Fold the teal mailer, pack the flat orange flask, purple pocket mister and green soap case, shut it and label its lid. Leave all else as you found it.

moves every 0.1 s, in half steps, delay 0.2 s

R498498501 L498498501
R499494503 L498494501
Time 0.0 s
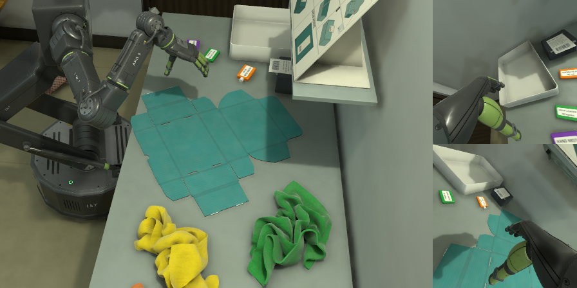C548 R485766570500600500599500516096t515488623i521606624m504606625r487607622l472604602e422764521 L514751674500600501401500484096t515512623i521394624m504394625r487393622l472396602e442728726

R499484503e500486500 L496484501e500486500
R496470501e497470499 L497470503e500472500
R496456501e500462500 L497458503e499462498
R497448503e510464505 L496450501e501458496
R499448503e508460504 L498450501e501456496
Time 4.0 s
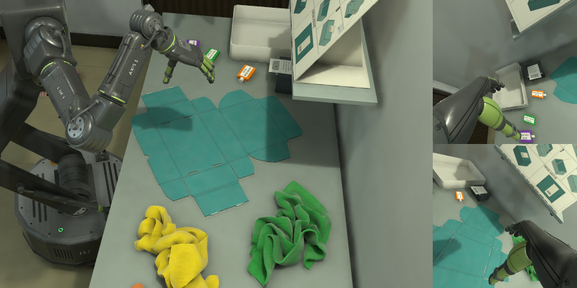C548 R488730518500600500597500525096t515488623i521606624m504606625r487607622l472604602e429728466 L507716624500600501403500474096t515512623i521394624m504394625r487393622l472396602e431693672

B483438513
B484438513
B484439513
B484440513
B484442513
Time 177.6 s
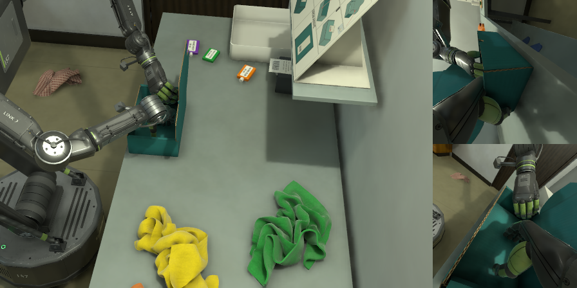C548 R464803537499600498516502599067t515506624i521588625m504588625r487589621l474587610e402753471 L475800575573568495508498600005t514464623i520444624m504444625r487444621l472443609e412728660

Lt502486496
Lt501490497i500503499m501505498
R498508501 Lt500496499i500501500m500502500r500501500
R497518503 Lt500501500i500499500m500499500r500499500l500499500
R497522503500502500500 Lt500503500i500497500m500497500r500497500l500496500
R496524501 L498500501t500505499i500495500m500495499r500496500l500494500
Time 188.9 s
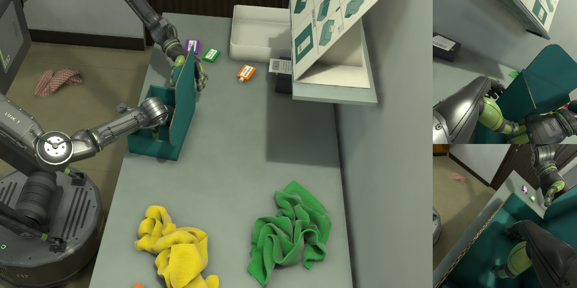C548 R465804538500600500517500599073t515503624i521590626m504591625r487591621l473589609e402754472 L486775565492535407400501509069t515499625i521414626m504414625r488414621l473414610e413729657

Ll500500499
Ll500500499
Ll499494498
hold
Rm499500500
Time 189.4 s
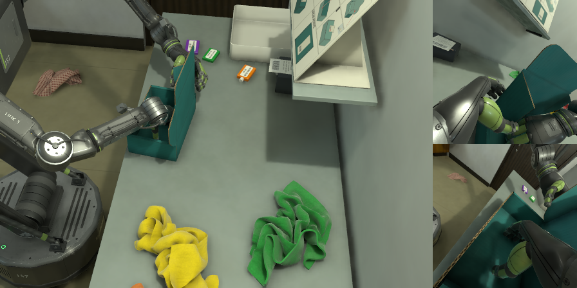C548 R465804538500600500517500599073t515503624i521590626m504590625r487591621l473589609e402754472 L486775565492535407400501509069t515499625i521414626m504414625r488414621l474419611e413729657

hold
hold
Rm500501500 Ll499500500
hold
Ll500500499
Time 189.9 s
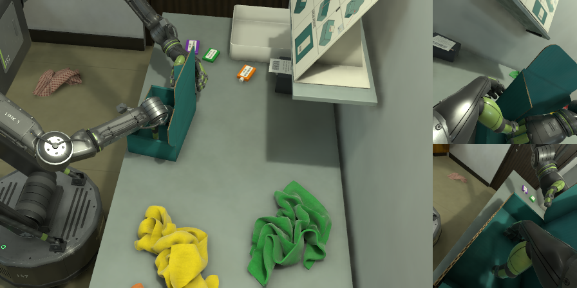C548 R465804538500600500517500599073t515503624i521590626m503590625r487591621l473589609e402754472 L486775565492535407400501509069t515499625i521414626m504414625r488414621l474416611e413729657

Ll499494498
hold
hold
Rm501500500
Ll500500499
hold
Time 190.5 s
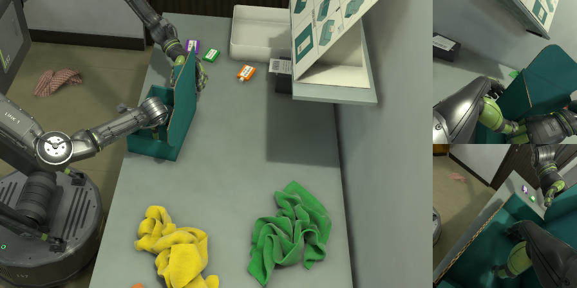C548 R465804538500600500517500599073t515503624i521590626m504591625r487591621l473589609e402754472 L486775565492535407400501509069t515499625i521414626m504414625r488414621l474416610e413729657

Ll500500499
Ll498494498
hold
Ll498493498
hold
hold
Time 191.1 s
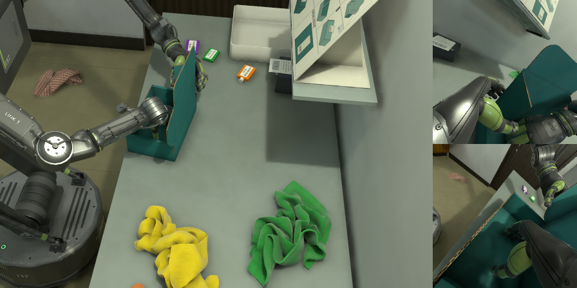C548 R465804538500600500517500599073t515503624i521590626m504591625r487591621l473589609e402754472 L486775565492535407400501509069t515499625i521414626m504414625r488414621l474417611e413729657

Ll500500499
hold
Ll500500499
Ll498494498
hold
hold
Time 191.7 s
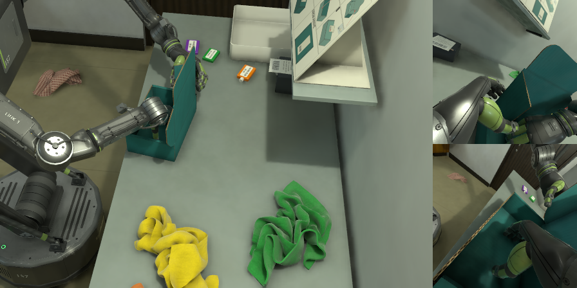C548 R465804538500600500517500599073t515503624i521590626m504591625r487591621l473589609e402754472 L486775565492535407400501509069t515499625i521414626m504414625r488414621l474419611e413729657

hold
hold
hold
hold
hold
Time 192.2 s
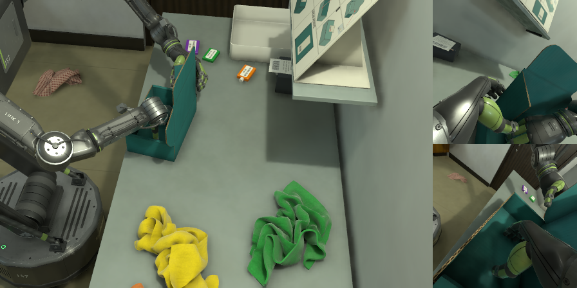C548 R465804538500600500517500599073t515503624i521590626m504591625r487591621l473589609e402754472 L486775565492535407400501509069t515499625i521414626m504414625r488414621l473416611e413729657

hold
R497500499 L498498501l500500499
R494512496498500501500 L498498513
R492522494494500502500m499500500 L496498531t500498500l500500499
R492524494 L495498553t500495500l499493498
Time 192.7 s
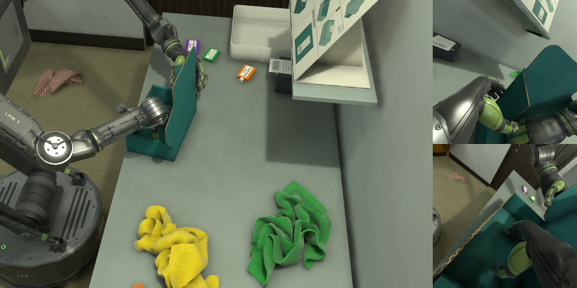C548 R465804538500600501517499599073t515503624i521590626m504591625r487591621l473589609e402754472 L486775565492535407400501509069t515498625i521414626m504414625r488414621l474418611e413729657

R494524494 L497498569t500494500
Rm500499501 L493500581
Rt501500500 L478498582
Ri500499499 L438496564l499500500
R494520494m500499501 L401494544502500499500
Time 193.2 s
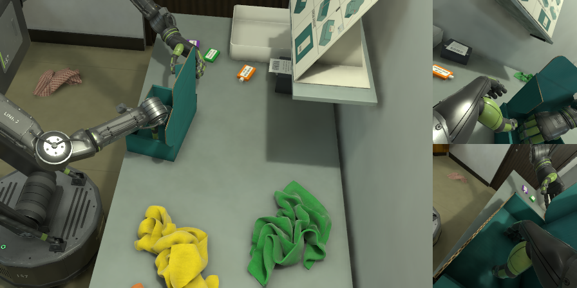C548 R465805538500600500517500599074t515503624i521591626m504591625r487591621l473589609e402754472 L484775583492536407400501509063t516493625i521414626m504414625r488414621l474416610e409725664

R494506494 L384492526506500498500
R494480494m500499502 L386492506515502499500l499494498
R494438494i500500501 L410492474531502498500l499494498
R493400492i500501501m500499500 L436492446547502496500
R486392471m500500499 L459492432556502495500
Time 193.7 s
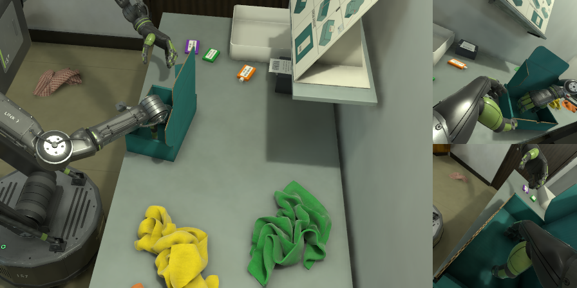C548 R464802538499600499517502599073t515503624i521590625m504591626r487591621l473590609e402754472 L458774592493543410400501508063t516492625i521414626m504414625r488414621l474417611e388723682

R476404445500502500500e486456448 L473492429557502495500
R464432417500506500500 L477496430558502496500e577440430
R455456397501508502500 L477496430558502496500e582442409
R454468389505510502500 L477498430556500495500e583432388
R462466393515514505500 L478498431556500495500
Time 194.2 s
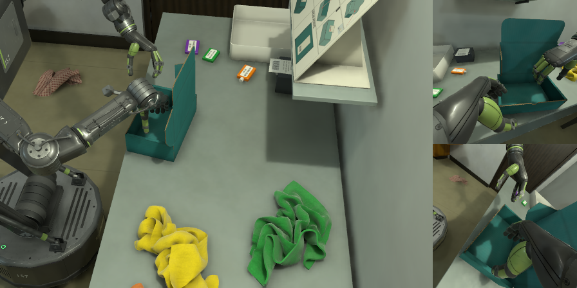C548 R458778524500600498520502598073t515503624i521591626m504590625r487591621l473590609e399743459 L450774575495582443400500509063t515492625i521414626m504414625r488414621l474416611e399709673

R481468417529520509500 L480498431557500495500
R502472444543524513500 L489500434555500493500
R515476463548524515500 L522508443543502495500l500500499
R519478474550524514500 L549512457529502498500e517490398
R519478483549522512500 L536508481515500499500l499495498
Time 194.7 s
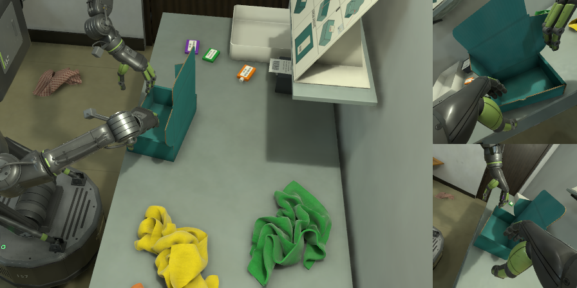C548 R453770502494597524537480590073t515503624i521591626m504590625r487591621l473590609e382743443 L446775558499600492400500509063t516492625i521414626m504414625r488414621l474416611e417691636

R519478483547524513500 L512500498
R517480483547524513500
R517482481549524512500l499503499e484526503
R517482481549524512500 Ll499500500
R517482481549524512500
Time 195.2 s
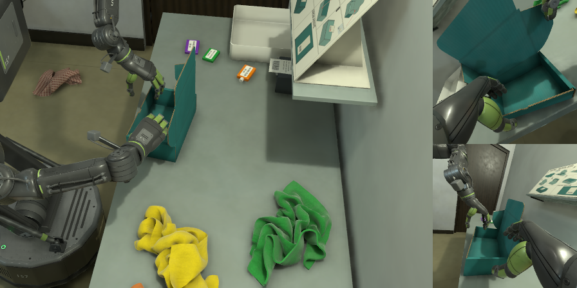C548 R459764497494574567559449562073t515503624i521591626m504590625r487591621l473590609e377750442 L453777555500600502400500509063t516492625i521414626m504414625r488414621l474416610e420689623

R517484483550522514500e485548518
R521478488547522513500e490558531 Ll499494498
R534468501544522512500e505558545 Ll499494498
R551456518540520511500e527544552
R572448540524512507500e558512550
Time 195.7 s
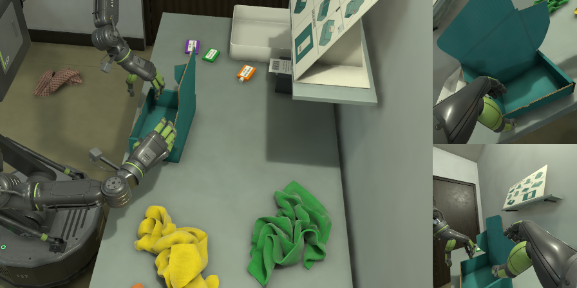C548 R465757493505536593576438520073t515503624i521591626m504590625r487591621l473591609e372762446 L453777554500600502400500509063t516492625i521414626m504414625r488414621l473417611e420689623

R576444552e574482542 Ll500500499
R544462535500500500500e548480523
R511486513e515492507 Ll500500499
Ll498493498
hold
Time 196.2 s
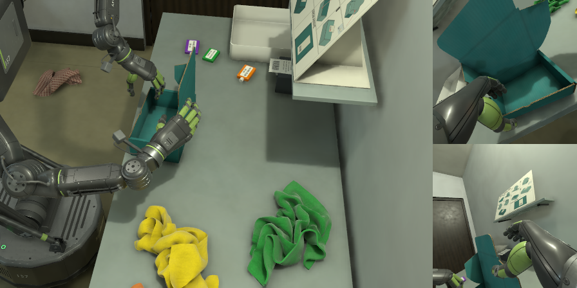C548 R481746502510522597580440505073t515503624i521591626m504590625r487591621l473591608e384764457 L453777555500600501400500509063t515492625i521414626m504414625r488414621l474419611e420689623

hold
hold
L498498505l500500499
R498498505 L496498508
hold
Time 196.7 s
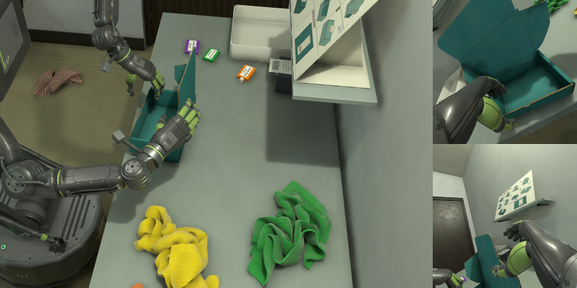C548 R480746502510522597580440505073t515503624i521591626m504590625r487591621l473591608e384764457 L453777554500600501400500509063t516492625i521414626m504414625r488414621l473416610e420689623

Ll498494498
R497496503 Ll498493498
hold
Rt500508500i500494500m500493500r500492500l500493501 L508502499500502500500
Rt500513500i500489500m500488500r500487500l500489501 L550516485500510500500
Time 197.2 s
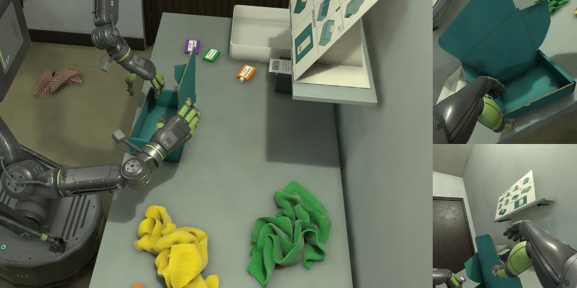C548 R480746502510522597580440505073t515503624i521591626m504590625r487591621l473591608e384764457 L453777555500600501400500509063t516492625i521414626m504414625r488414621l473416611e420689623

R499498509500502500500i500489500m500489500 L583536471500518500500l500500499e524560483
R505498532500510500500t500504500i500496500m500495500l499499499 L580556474500518500500e528584488
R507496557499516498500t500499500m500499500l499500499 L557570482499512498500l500500499e525594491
R505496562499518490500t500507500i500496500m500498500 L529580492499506498500l498493498e518602498
R501498551496516482500t499500500i500499500m500499500 L506582500e511592500
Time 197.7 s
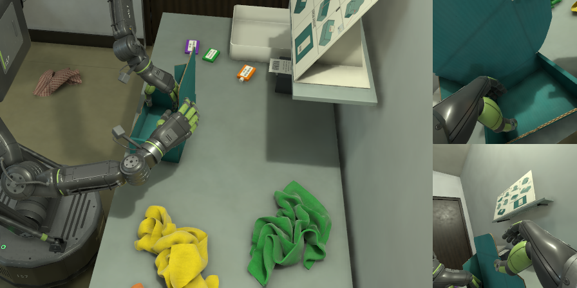C548 R482746506515522596580440502050t515514624i521580626m504579625r487578621l473581610e383766457 L468787550499600502402499521063t516492625i521414626m504414625r488414621l474419611e424700621

R497500529491512469500t500508499i500495499m500497499 L499568503
R497500510488508453500t500499500i500499500m500501500e503518527 L498548501e501550497
R496506501486506450500m500501500e512528551 L498534501l500500499e499544503
R496504501485506452500i500501500 L497528503e499536503
R496506506485506459500
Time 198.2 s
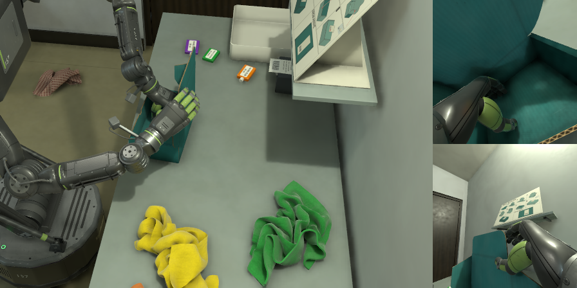C548 R483746515533522592559420498043t515518624i521577625m504577625r487578621l472580609e382772463 L471803549501600502403500522062t515492625i521416625m504414625r488414621l473415610e427721620

R496500506485506465500 Lt500499500l499494498
R495500504485506469500 Li501497500
R493500505483506470500 L493528505t500498500m500500501
R492500507482508468500i501500500 Li501496500
R492502507484508467500t496499500 Lt500497500i501495500
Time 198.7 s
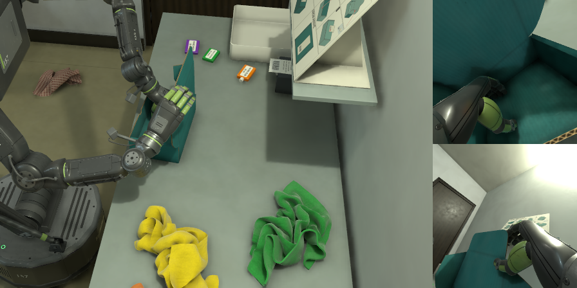C548 R481747515545521587528404509046t517516624i520578625m504578625r487578621l472580609e384778474 L471803548501600501402501522063t515494624i520417625m504415625r488414621l474416611e426724621

R493504509484508467500
R494504508484508467500t493499499 Lt500496500i501495500
R495506510482508468500t490499499e500502506 Ll499500500
R495508510482508468500t489499500i502499501e499502504 Lt501496500
R494508508482508466500t488499500i502498501
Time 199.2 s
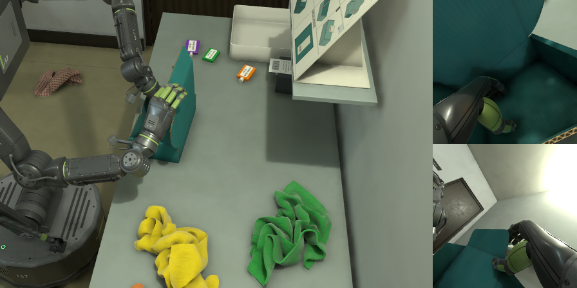C548 R479747516557517580500402521047t521516624i520579625m504578625r487578621l472580609e383780477 L471804548501600501402501522064t515493624i521415625m504414625r488414621l474416611e426724621

R494510508482508466500t488498500 Li501497501l499494498
R496512508482508468500t488498500 Lt501495501
R496514508482508468500
R496514506480508469500t491497499i501497499
R498518505480506469500t493496499 Lm500501501l500500499
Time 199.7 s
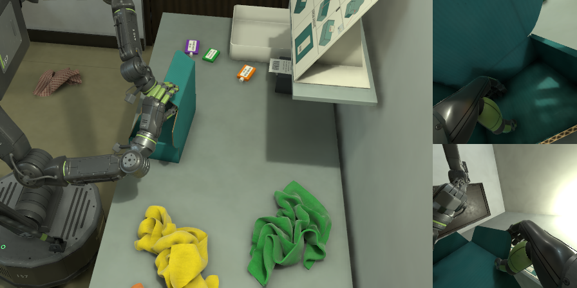C548 R476749518567511574474411537045t514518625i521578626m504578625r487578621l472580609e383781479 L471803548502600501402501522064t515493624i521414626m504414625r488414621l474416611e426724621

R498524505481504471500
R499532504485502476500t496494500 Lt501495500l500500499
R503544503492502488500t498493500i501499500 Lt501496500l498494498
R505548502499502503500t500492500 Lt501493500i500501500m500502500
R509548501506506517500t502492500e482514502 Lt501490500i500504500m500503500
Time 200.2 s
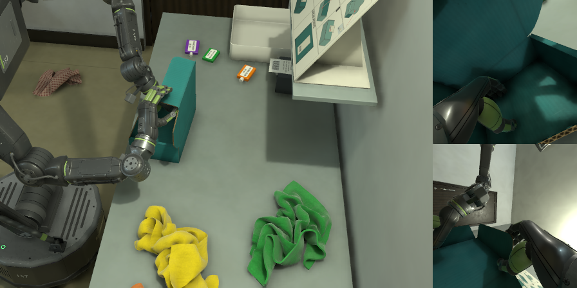C548 R475754519572503570454427550044t509519624i521578625m504578625r487578621l472580609e383781481 L471803548502600501402501522064t515492624i521414626m504414625r488414621l475419611e426724621

R511542502509508525500t502493501
R509528501506504517500t502494501 Lt501491500i500503500
R505508502499500504500t502496501i500495500 Lt501492500
R501488502492496490500t502504500i500497500m500499500r500495500l500496500 Li500502500
R499470503490494482500t502511499i499495500m500498500 Lt501493500m500502500
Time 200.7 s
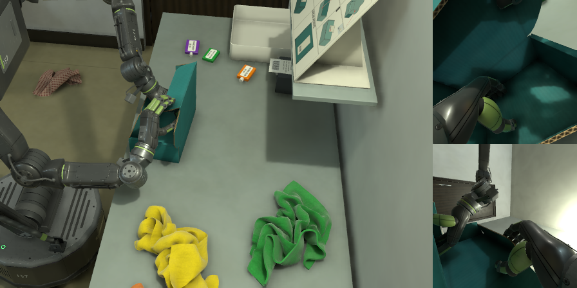C548 R476763518574507567464420548051t513513624i522580625m504578625r487578621l472580609e380784482 L471803548501600501403501522064t515493624i521414626m504414625r488414621l473416611e426724621

R499458503495498491500t502518497i499493499m500496499 Lt501494500
R492454496502502506500t501499500i500498500m500501500r500504500l500503500 Li500501500
R481468477507502514500l500504500 Lt501495500m500501500
R483486476i501501500 Lt501496500i500499500
R492496490
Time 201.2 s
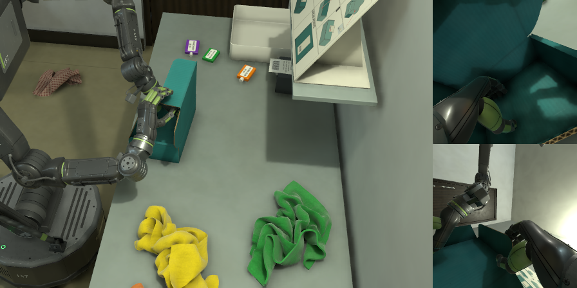C548 R474754518573506568460423550039t515522624i521577625m504576625r487576621l472578609e381783481 L471803548501600501403501522064t515494624i521415625m504415625r488414621l473416611e426724621

R500500500 Lm501500500
Lt501497501
R501500502i500499500 L501500502500500500500
Lm500500501
hold
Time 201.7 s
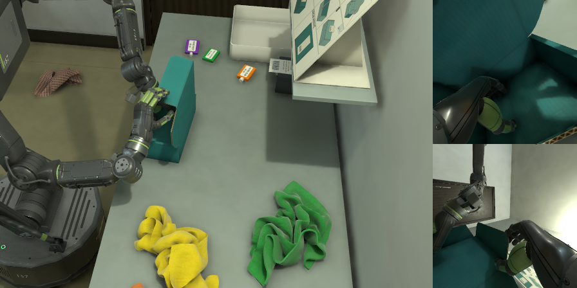C548 R472753515573507568462421549047t515517624i521579625m504578625r487578621l472580609e378784479 L471803548501600501403501522064t515493624i521414625m504414625r488414621l473416611e426724621

Li500501500
Ri500498500
R495496498500500500500 L495506504t501494500i500502500m500501500
R488496485503500503500i499498500 L491520505t501490499i500504500m500503499
R477496470508500510500 L489528506
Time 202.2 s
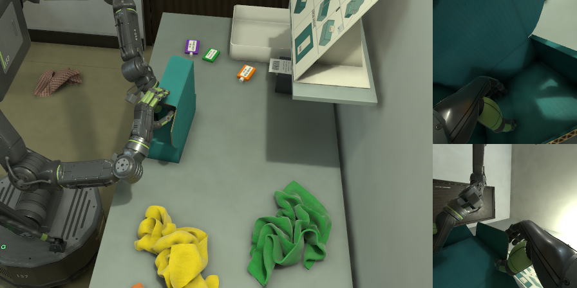C548 R472753515573507568463421548047t515516624i521578625m504578625r487578621l472580609e378784479 L472803548501600501403501523063t515492625i521414625m504414625r488414621l473416611e426723621

R468494452512502523500i500498500 L490530508t501493500m500501500
R470494445516502534500 Lt501496500i500502500
R484498455522502543500i501500500 Lt501498501
R498504471524502551500i500501500e465500468 Lt501499501i500501501m500499501
R507506478525502553500e470494464 Lt501499501
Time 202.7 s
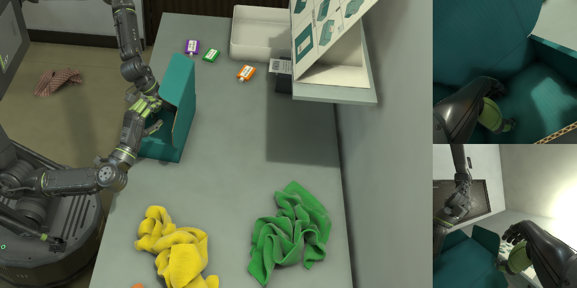C548 R466752504572515568481410540046t515516624i521576625m504578625r487578621l472580609e370786473 L471804548501600500403501523059t514490624i521415625m504417625r488414621l473415610e426724622

R509506482524502551500i500501500e475490464 Lt501500500
R510508481524502551500e477486464 Lm500498500
R511508483524502551500e478480457
R510508481525504553500 Lt501500501i500499500
R510508481525504553500
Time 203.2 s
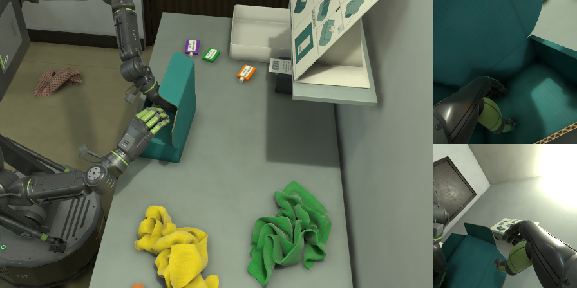C548 R467754498562531572528406517046t515516624i521578625m504578625r487578621l472580609e363784464 L471803548502600500403502522059t514490624i521416626m504416625r488414621l473415610e426724622

R510508481524502551500 Lt501501501
R512508481524502551500
R512510481525502553500
R510510481525502553500e499430443
R510510481523502553500
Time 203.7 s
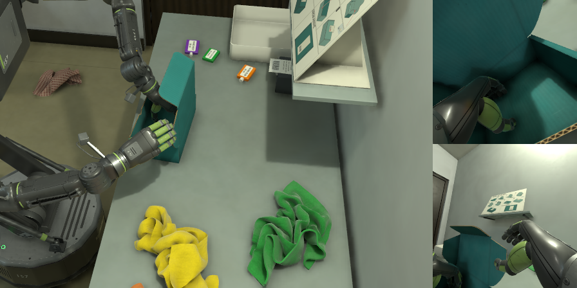C548 R469757493546540579570429496046t515516624i521578625m504578625r487578621l472580609e359774449 L471803548501600500403501522060t514490624i521416626m504415625r488414621l473415610e426724622

R512510479522502551500
R510510481524502551500
R510512481525502553500
R510512481523502553500
R509508484520502544500
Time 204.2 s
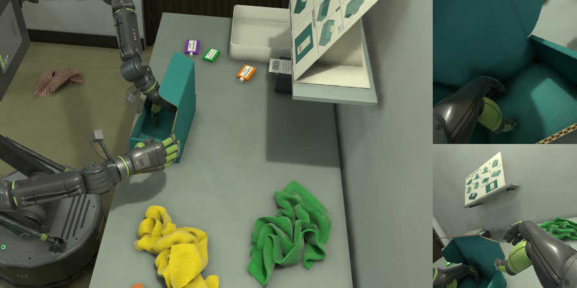C548 R471760487527538588595473483046t515516624i521578625m504578625r487578621l472580609e361756438 L471803548501600500403501522060t514490624i521416626m504415625r488414621l473415610e426724622

R506504492511502524500
hold
hold
hold
hold
hold
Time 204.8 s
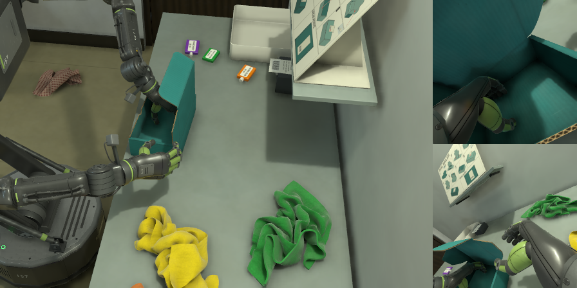C548 R472762485519534592598500480046t515516624i521578625m504578625r487578621l472580609e364749435 L471803548501600500403501523060t514490624i521416626m504415625r488414621l473415610e426724622

R503498503
hold
R503500501
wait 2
R531520504t500497500i500503500m500502500r500503500l500503500
R563540503
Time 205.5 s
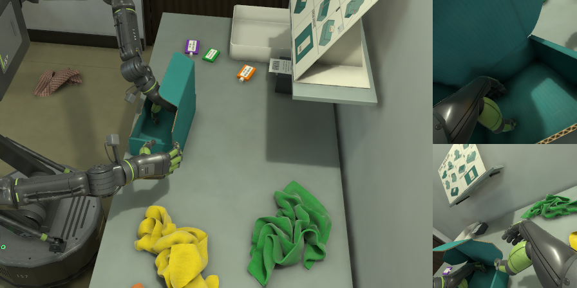C548 R472762484519534592598500480046t515516624i521578625m504578625r487578621l472580609e365749436 L471803548501600500403501523060t514490624i521416626m504415625r488414621l473415610e426724622

R576548505i500502500m500502500r500502500
R573546508
R559536522
R545524537e544504535
R529514551
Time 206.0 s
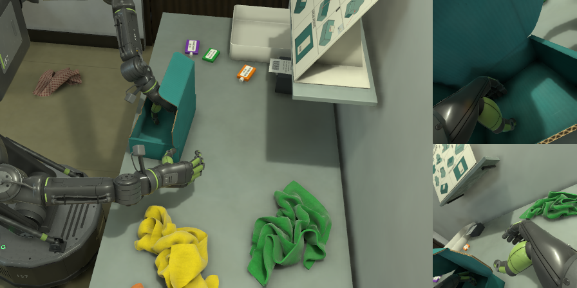C548 R488773486519533592598500480052t515514624i521580625m504580625r487581621l472583609e379756446 L471803548501600500403501523060t514491624i521416626m504415625r488414621l473415610e426724622

R515504554
R486500539
R459498523
R448500514
R448500516
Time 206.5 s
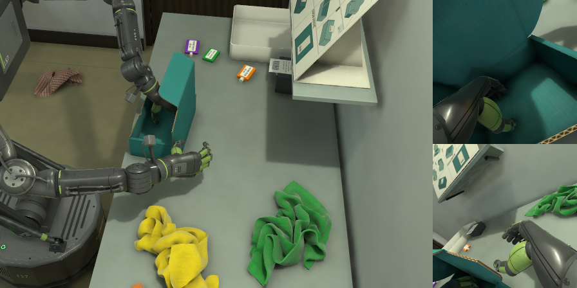C548 R491775497519534592598500480052t515514624i521580625m504580625r487581621l472583609e384758452 L471803548501600500403501523060t514491624i521416626m504415625r488414621l473415610e426724622

R452500526
R460498536t500497500
R478498546t501494500
R496498550t502491501
R503498537t502491501
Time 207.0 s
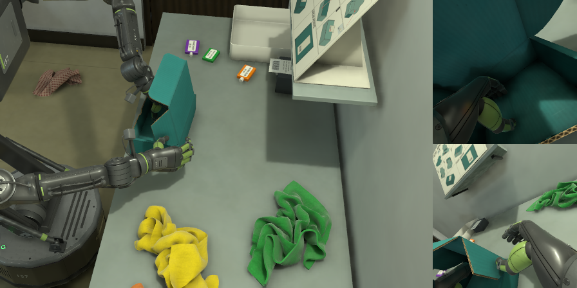C548 R479775503520534592598500479046t513519624i521580625m504580625r487581621l472583609e374757444 L471803548501600500403501522060t514491624i520416626m504415625r488414621l473415610e426724622

R502498518t502491501
Rt502494500
Rt502497500
Rt502498500i500499500m500499500r500499500l500499500
R506498511t501505500i500495500m500495500r500495500l500495500
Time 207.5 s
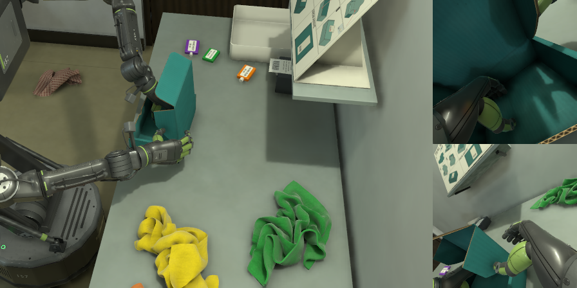C548 R479775508519534592598500480056t515509624i521580625m504580625r487581621l472583609e375756444 L471803548501600500403501523060t514491624i520416626m504415625r488414621l473415610e426724622

R512498521t500506500
R512500528i500495500m500495500r500495500l500495500e520492508
R512502528t500505500i500495500m500495500r500495500l500495500
R510500522t500505500i500495500m500495500r500495500l500495500
R507500521t500501500i500495500m500495500r500495500l500495500
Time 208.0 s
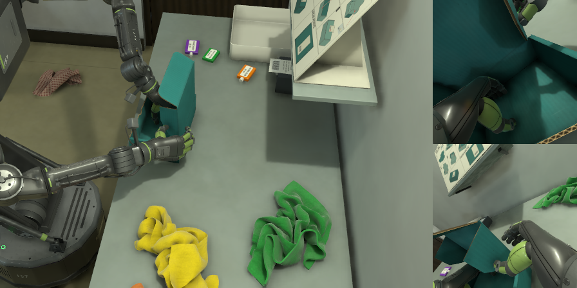C548 R481775512519534592598500480046t515513624i521574625m504574625r487575621l472577609e378756445 L471803548501600500403501523060t514491624i521416626m504415625r488414621l473415610e426724622

R506500517t500499500i500495500m500496500r500495500l500495500
R507500514i500495500m500495500r500495500l500495500
R508500512i500495500m500496500r500495500l500495500
R506500511i500495500m500495500r500495500l500495500
R505500509i500495500m500495500r500495500l500495500
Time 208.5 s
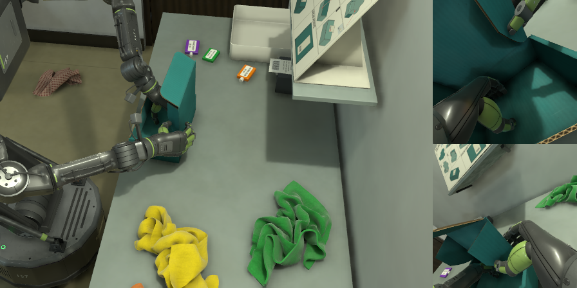C548 R482775516519534592598500480038t514513624i521566625m504567625r487567621l472569609e381755447 L471803548501600500403501523060t514491624i521416626m504415625r488414621l473415610e426724622

R505498507i500495500m500495500r500495500l500495500
R506498506i500494500m500495500r500495500l500495500
R505500507i500494500m500495500r500495500l500495500
R505500507i500494500m500495500r500495500l500495500
Ri500494500m500495500r500495500l500495500
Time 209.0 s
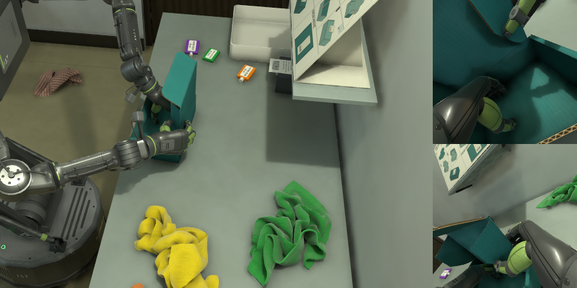C548 R484775518519534592598500480030t514513624i521558626m504559625r487559622l472561609e382755448 L471803548501600500403501523060t514491624i521416626m504415625r488414621l473415610e426724622

R501500504m500495500r500495500l500495500
Rt501507500i500497499m500499500r500494500l500494500
Rt501513499i499496498m500500499r500495500l500495500
Rt502518498i499494497m500499499r501498499
Rt501518497i499492496m500498498r501496498
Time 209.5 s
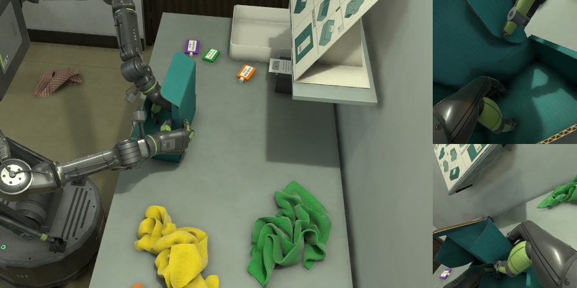C548 R484775518519534592598500480024t514514624i521553626m504553625r487552622l472552610e383755448 L471803548501600500403501523060t514491624i520416626m504415625r488414621l473415610e426724622

Rt501512498i500492497r501495498l501498499
Rt500510498i500491497m500495499r501496498l501498499
Ri499491498r501496498
Rt500509498i499491497m500495500l500501500 L501500502500500500500
Rt500511498l501500500
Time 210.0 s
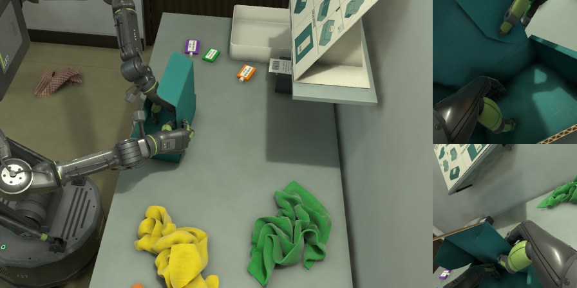C548 R484775519519534592598500480005t515528623i521547624m504550623r488549621l472549609e383755449 L471803548501600500403501523060t514491624i521416626m504415625r488414621l473415610e426724622

Rm501496500
Rt500513498 L494500502
Rt500513497m500496499l499500500
Rm500496498
hold
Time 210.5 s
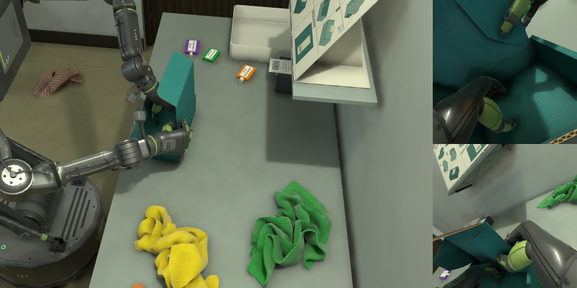C548 R484775518519534592598500479004t515528624i522546624m504547625r488548620l473549609e382754448 L472803548501600500403501523061t514492625i521415626m504415625r488414621l473415610e426724622

L499498503
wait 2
Ri498493497m501495497
Rt499509498i499495498m500496498r500499500 Ll500499500
Rt500503500i500499500m500499500 Lt501502500i500498500m500497500r500498500l500498499
Rt500499500i501501500m500502500r500501500l500501500 Lt501505500i500494500m500494500r500494500l500494498
Rt500497500i500504501m500504500r500504500l500504500 Lt501507500i500493500m500493501r500493500l499491497
Rt500496500i501506501m500507500r500507500l499506500 Lt500507499m500494500
Rt500485499i502529499m500521500r500523501l499522500 Lt500504500m500495500l499494498
